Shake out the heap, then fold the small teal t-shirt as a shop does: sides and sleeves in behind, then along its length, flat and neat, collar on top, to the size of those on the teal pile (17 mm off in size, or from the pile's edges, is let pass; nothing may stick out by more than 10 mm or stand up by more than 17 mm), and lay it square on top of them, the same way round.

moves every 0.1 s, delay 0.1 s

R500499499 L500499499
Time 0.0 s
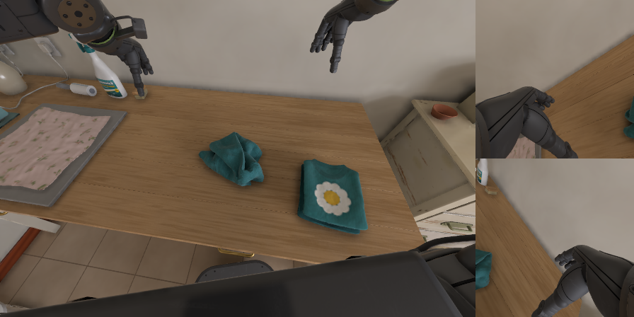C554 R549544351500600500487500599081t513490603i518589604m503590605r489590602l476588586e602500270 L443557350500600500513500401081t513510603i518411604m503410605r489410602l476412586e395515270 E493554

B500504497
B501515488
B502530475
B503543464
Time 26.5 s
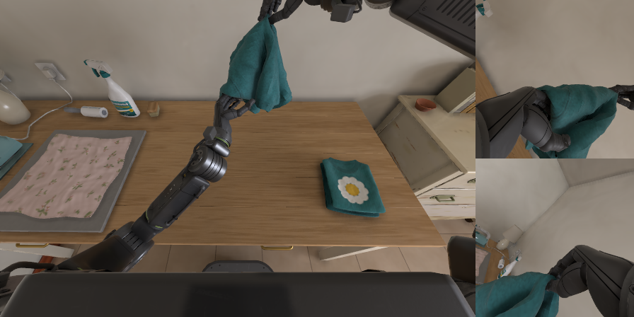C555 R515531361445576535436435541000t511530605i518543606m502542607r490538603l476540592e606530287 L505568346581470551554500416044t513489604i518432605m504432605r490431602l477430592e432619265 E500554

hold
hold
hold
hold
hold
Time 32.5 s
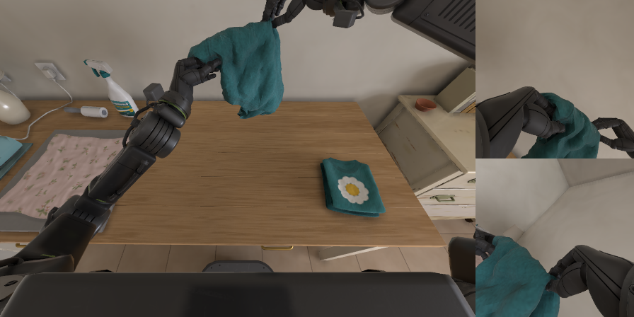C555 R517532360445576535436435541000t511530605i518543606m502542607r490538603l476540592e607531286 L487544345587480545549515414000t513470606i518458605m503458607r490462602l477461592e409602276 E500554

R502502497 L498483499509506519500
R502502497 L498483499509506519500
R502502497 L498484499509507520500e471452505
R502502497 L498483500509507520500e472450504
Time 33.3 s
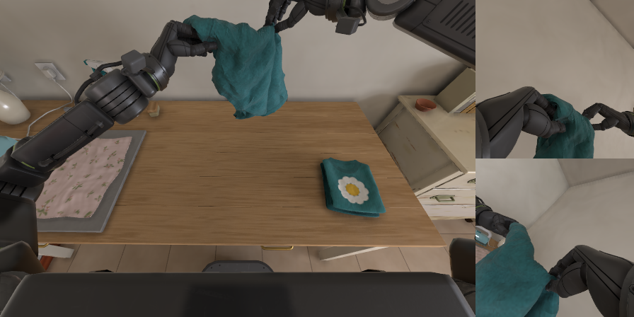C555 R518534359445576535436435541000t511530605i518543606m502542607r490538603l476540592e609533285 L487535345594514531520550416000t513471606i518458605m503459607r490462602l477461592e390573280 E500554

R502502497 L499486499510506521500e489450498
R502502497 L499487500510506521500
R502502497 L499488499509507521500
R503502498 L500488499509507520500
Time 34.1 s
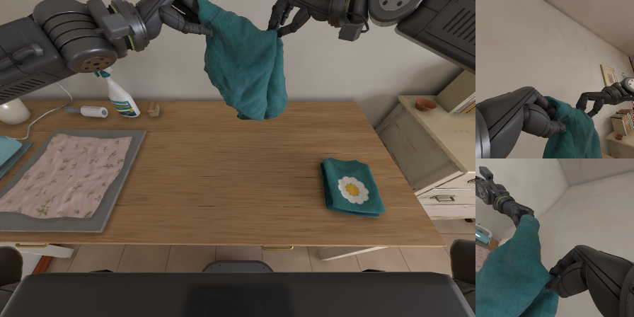C555 R520536358445576535436435541000t511530605i518543606m502542607r490538603l476540592e610534283 L487529345583550524480567429000t513471606i518458605m503459607r490462602l477461592e385539277 E500554

R502501498 L502494499507505514500e525411476
R502502498 L499493500507504515500e535408472
R503502497 L495492501508502516500
L496493500508503517500
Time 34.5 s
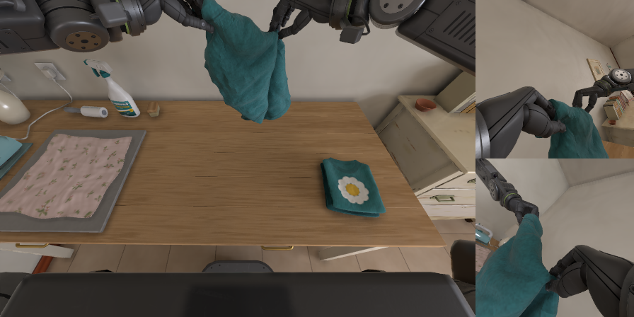C555 R520537358445576535436435541000t511530605i518543606m502542607r490538603l476540592e611535283 L487527345576561524465569436000t514471606i518458605m503459607r490462602l477461592e391513270 E500554

R502501497 L498495500508504517500e530459487
R501501498 L499497500507504516500e523473492
L500498500507504515500e516484497
R501501498 L501498499506504514500e513489498
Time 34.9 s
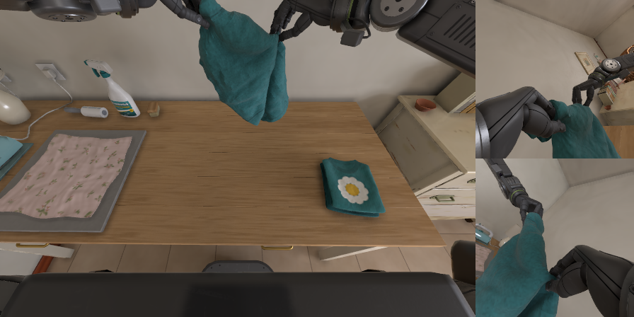C554 R521537358445576535436435541000t511530605i518543606m502542607r490538603l476540592e611535283 L486526346566571526451567444000t514471606i518458606m503459607r490462602l477461592e401498265 E500554

R501501498 L501498499506504514500e511491500
R502501498 L501498498505504512500
L501498499505503511500e509494501
R501500498 L501498499505503510500
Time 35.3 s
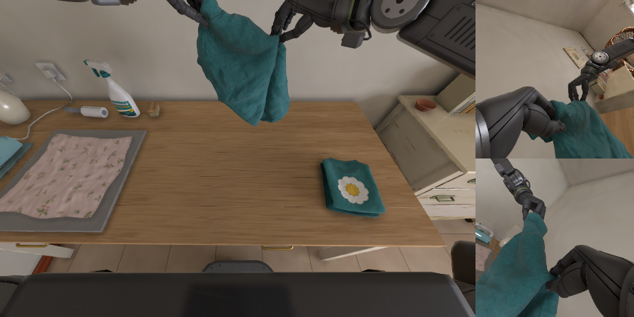C555 R522538358445576535436435541000t511530605i518543606m502542607r490538603l476540592e612536282 L486526346554579529437561451000t514470606i518458606m503460607r490462602l477461592e405494263 E500554

R501500498 L500498499504502508500
R500500498 L500499499503502506500e504497501
L500499498501501503500
hold
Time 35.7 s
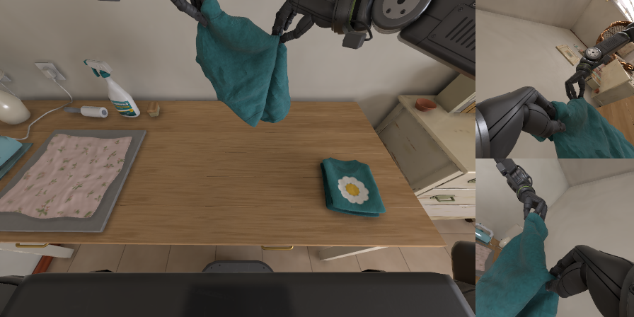C555 R522538358445576535436435541000t511530605i518543606m502542607r490538603l476540592e612536282 L486525346548582531431557455000t514470606i518458606m503460607r490462602l477461592e407492263 E500554

hold
hold
hold
hold
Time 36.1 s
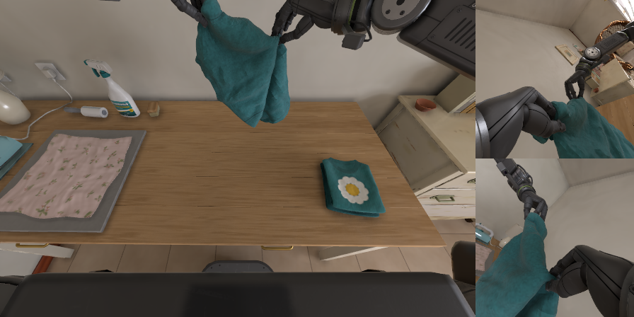C555 R522538358445576535436435541000t511530605i518543606m502542607r490538603l476540592e612536282 L486526346547583531430556455000t514470606i518458606m503460607r490462602l477461592e407492263 E500554

hold
L499500499
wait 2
Rt506537479
Rt505532484i498482492m503491494r499503500l499503501
Rt503510496i500503500m501507498r499515502l497514502
Rt501485500i500522501m499524500r498529502l499528501
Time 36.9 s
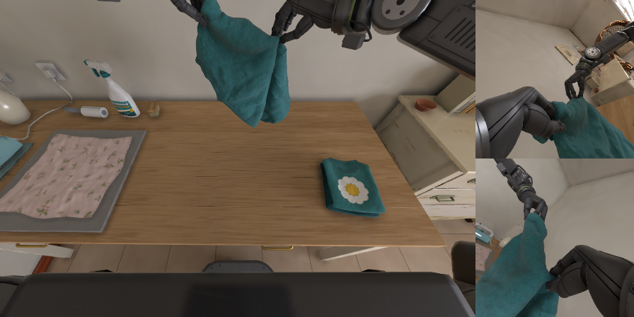C555 R522538358445576535436435541000t511530605i518543606m504543608r489539603l476541592e612536282 L486526346547583531431556455000t514470606i518458606m503460607r490462602l477461592e407492263 E500554

Rt501477500i500526500m499528500r500527499l502528499
Rt500474500i499523498m499519499r501517498
Rt500487500i500511498m500508498r502507498l502506498
Rt500496499l501502499
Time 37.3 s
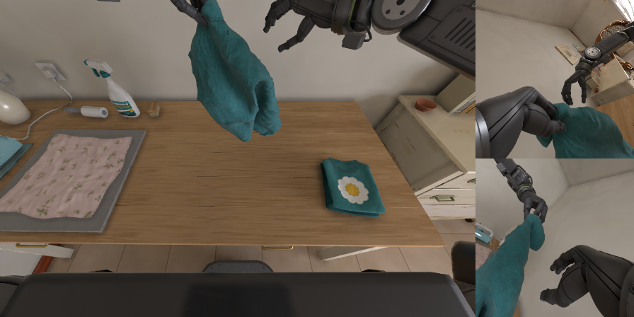C555 R522538358445576535436435541044t513511605i518567606m504569607r488568603l476571593e612536282 L486526346547583531431556455000t514470606i518458606m503460607r490462602l477461592e407492263 E500554

Rm500500499
Rt500501500
hold
hold
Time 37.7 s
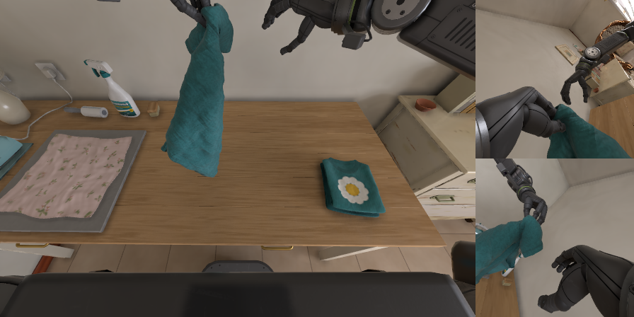C555 R522538358445576535436435541050t513508604i518571605m504570605r490571602l477572592e612536282 L486526346547583531431556455000t514470606i518458606m503460607r490462602l477461592e407492263 E500554

hold
hold
R512501495 L501498498
R524503490 L502496498
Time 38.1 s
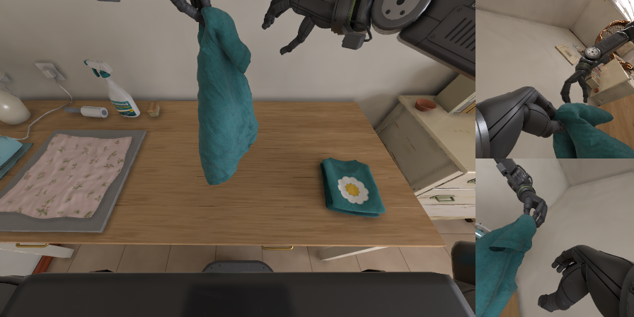C555 R522538358445576535436435541050t512508605i518571605m504570605r490571602l477572592e612536282 L486526346547583531431556455000t514470606i518458606m503460607r490462602l477461592e407492263 E500554

R538506485e520513476 L503494498
R546508481e523515469 L505493498e501501504
R549512478 L505492498
R547516476 L505492499
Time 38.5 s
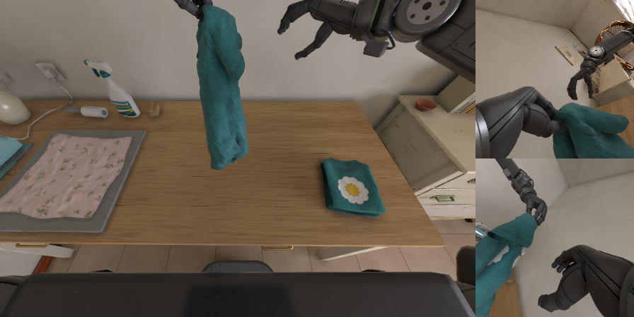C555 R530540355445576535436435541050t512508605i518571605m504570605r490571602l477572592e618539275 L487525346547583531431556455000t514470606i518458606m503460607r490462602l477461592e408491263 E500554

R541520475499498503500 L504491499
R535523474498495506500 L505491499e503500503
R529528473497491510500 L505491499
R524531475496489513500 L505492499
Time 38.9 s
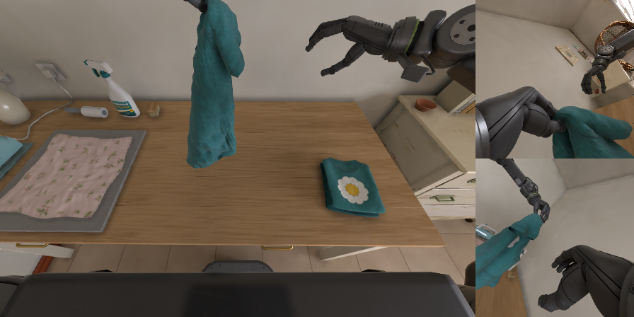C555 R545545347444575534437434540050t512508605i518571605m504570605r490571602l477572592e625546262 L489522346547583531430556455000t514470606i518458606m503460607r490462602l477461592e409491263 E500554

R517529479496490513500 L504493499
R511526482497491512500 L503494499
R507523485498492510500 L502494499e500502504
R505524485498493509500 L501495499
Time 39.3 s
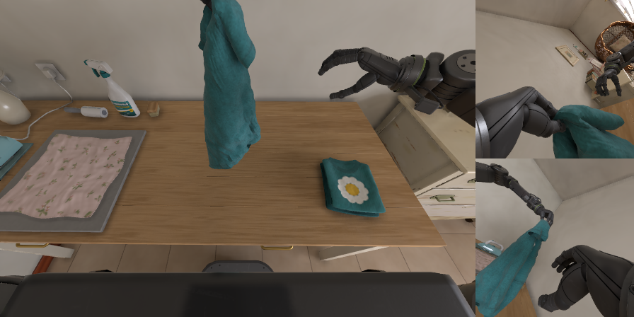C554 R553555339429567524443427536050t512508605i518571605m504570605r490571602l477572592e627552255 L491519346547583531430556455000t514470606i518458606m503460607r490462602l477461592e409490264 E500554

R504523487498494508500 L501495499
R502517490498496506500e497528496
hold
hold
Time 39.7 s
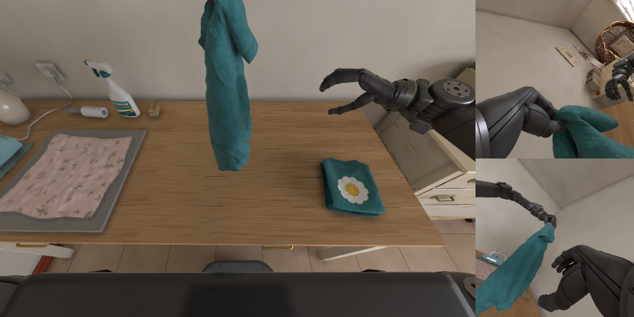C555 R554563334422560517447422534050t512508605i518571605m504570605r490571602l477572592e627562252 L492518346547583531430556455000t514470606i518458606m503460607r490462602l477461592e410491264 E500554

R499500498
hold
hold
hold
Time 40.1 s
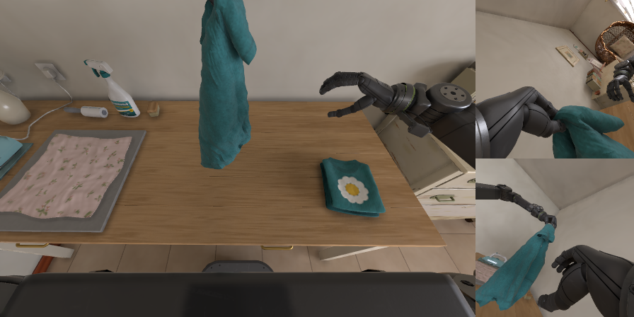C554 R555563334421559516448422534050t512508605i518571605m504570605r490571602l477572592e627564252 L492518346547583531431556455000t514470606i518458606m503460607r490462602l477461592e410491264 E500554

hold
hold
hold
hold
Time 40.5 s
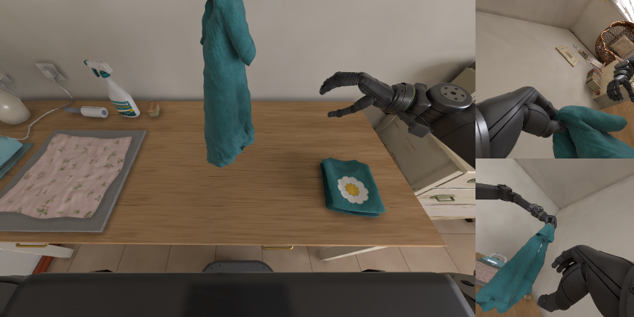C554 R555563334421559516448422534050t512508605i518571605m504570605r490571602l477572592e627564252 L492518346547583531430556455000t514470606i518458606m503460607r490462602l477461592e410491264 E500554

hold
hold
hold
hold
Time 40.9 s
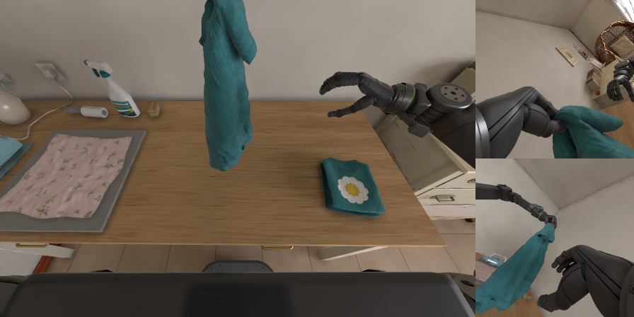C554 R555563334421559516448422534050t512508605i518571605m504570605r490571602l477572592e627564252 L492518346547583531431556455000t514470606i518458606m503460607r490462602l477461592e410491264 E500554

hold
hold
hold
hold
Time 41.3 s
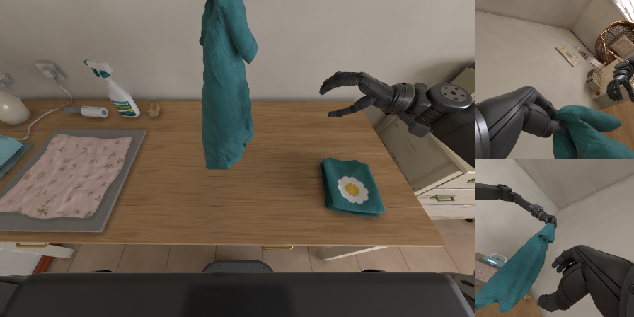C554 R555563334421559516448422534050t512508605i518571605m504570605r490571602l477572592e627564252 L492518346547583531431556455000t514470606i518458606m503460607r490462602l477461592e410491264 E500554

hold
hold
hold
hold
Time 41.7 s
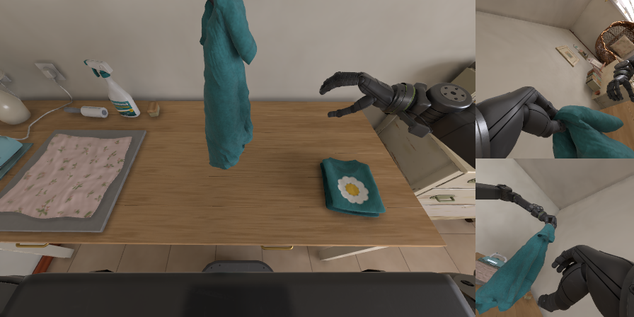C554 R555563334421559516448422534050t512508605i518571605m504570605r490571602l477572592e627564252 L492518346547583531431556455000t514470606i518458606m503460607r490462602l477461592e410491264 E500554

hold
hold
hold
hold
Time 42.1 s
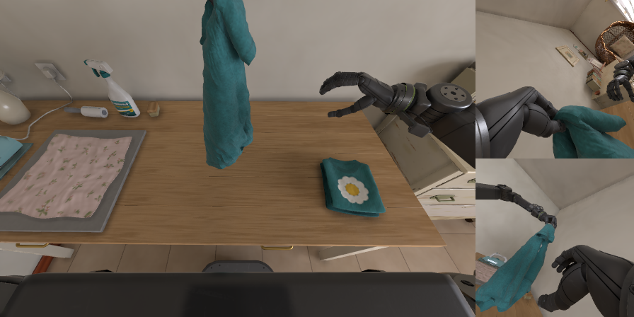C554 R555563334421559516448422534050t512508605i518571605m504570605r490571602l477572592e627564252 L492518346547583531431556455000t514470606i518458606m503460607r490462602l477461592e410491264 E500554

hold
hold
hold
hold
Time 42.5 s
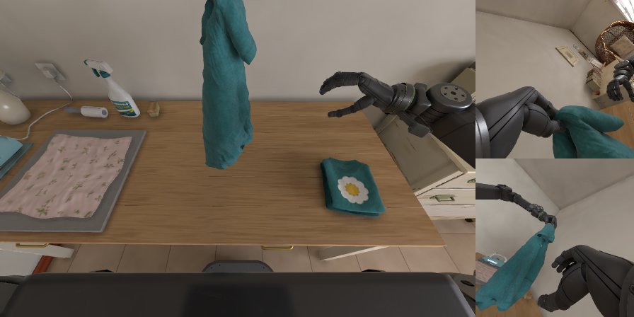C554 R555563334421559516448422534050t512508605i518571605m504570605r490571602l477572592e627564252 L492518346547583531431556455000t514470606i518458606m503460607r490462602l477461592e410491264 E500554

hold
hold
hold
hold
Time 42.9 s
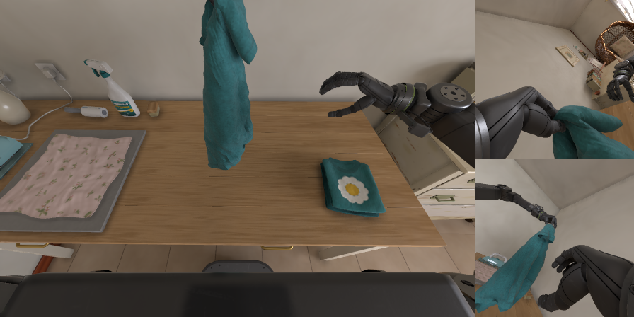C554 R555563334421559516448422534050t512508605i518571605m504570605r490571602l477572592e627564252 L492518346547583531431556455000t514470606i518458606m503460607r490462602l477461592e410491264 E500554

hold
hold
R498500499498500501500 L500499497500502499500
R497501500496500501500 L500499496500504499500
R497503501494500502500e497509505 L501499495500506499500e492510509
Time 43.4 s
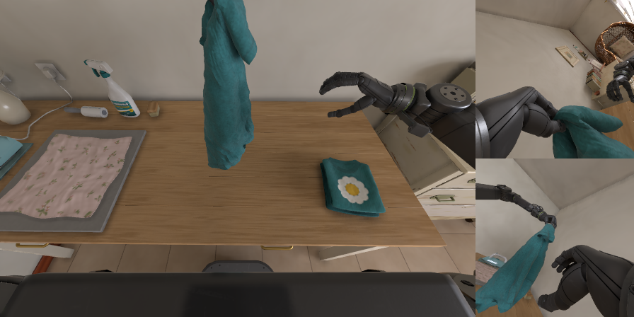C554 R554563334421559516448422535050t512508605i518571605m504570605r490571602l477572592e627564252 L492518346548582530430557456000t514470606i518458606m503460607r490462602l477461592e409491265 E500554

R497504502492500502500 L501500495500507499500e491512511
R497504503491500502500 L502500494500507499500e491513512
R497505503491501502500e496509506 L502500494500508499500
R497505503490501502500e496510506 L503499493500509499500
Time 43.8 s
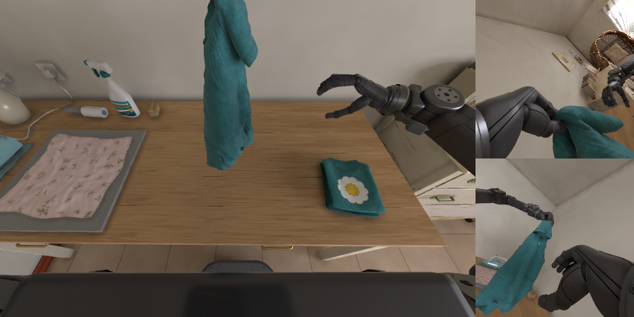C555 R554565335420558510450424542050t512508605i518571605m504570605r490571602l477572592e626566254 L493518345551582527428557461000t514470606i518458606m503460607r490462602l477461592e407494267 E500554

R496506502489501503500e496511505 L503499492500510499500
R496505503489501503500e495512507 L503499492500510499500e495513513
R496506504488501503500e494513507 L503500492500511499500
R496507504487500503500e493514509 L504500492500511499500
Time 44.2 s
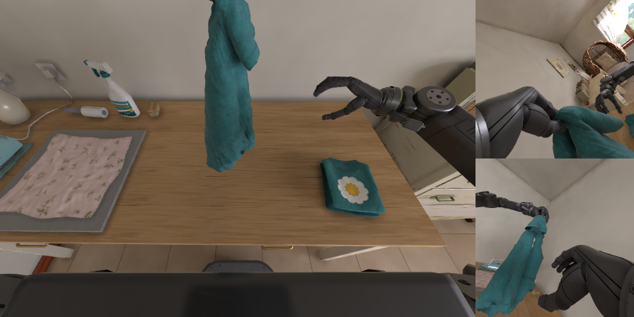C554 R553567336418557505453428550050t512508605i518571605m504570605r490571602l477572592e625569255 L494518343554582522425558469000t514470606i518458606m503460607r490462602l477461592e405498271 E500554

R496507505487501503500e493514508 L504499491500512498500
R495508504486501503500e493514508 L504499490500513498500
R496508504486501504500e493514507 L504499490500513498500
R496508504485501504500e492515508 L505500490500513499500
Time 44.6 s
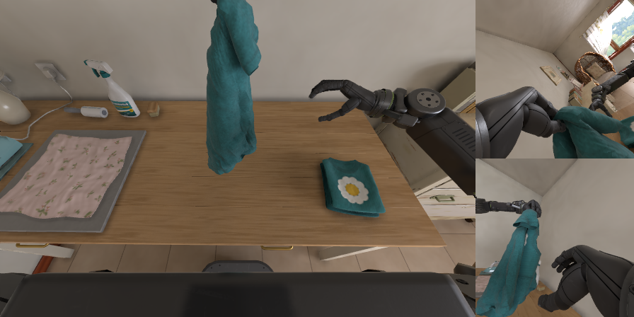C555 R551569338416554496456436562050t512508605i518571605m504570605r490571602l477572592e623574257 L496518340558581513422559480000t514470606i518458606m503459607r490462602l477461592e404501275 E500554

R496508505485501504500e492514508 L505499490500513499500
R495508505485501504500 L505499491500514499500
R495508505485501504500 L505500490500514498500
R495508505484501504500 L506500490500514498500
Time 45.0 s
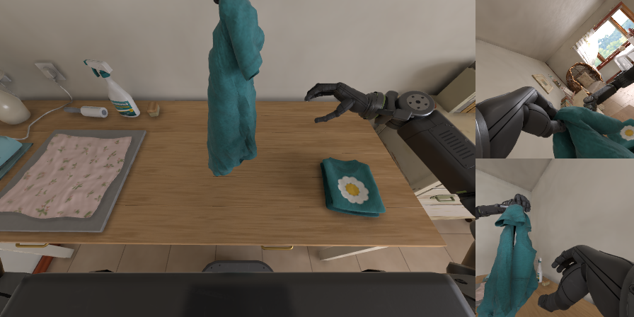C555 R550572339413549489459444572050t512508605i518571605m504570605r490571602l477572592e620578259 L498518337560580505420560491000t514470606i518458606m503459607r490462602l477461592e405504278 E500554

R495509505484501504500 L506500490500514498500
R495509505485501504500 L506499490500514498500
R495509505485501504500 L505499490500514498500
R495508505485501503500 L505500490500513499500
